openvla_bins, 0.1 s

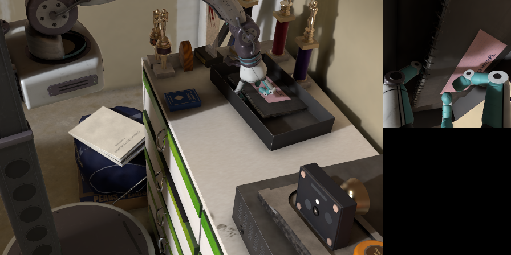R 190 -93 1316, 25 67 69, 92 -39 4, 31, tips 0 -33 115, 14 8 90, -14 8 90. Camera 801, 3 -76 -65

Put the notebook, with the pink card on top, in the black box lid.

128 128 128 126 126 130 68 128 128 128 128 128 128 128 128 128
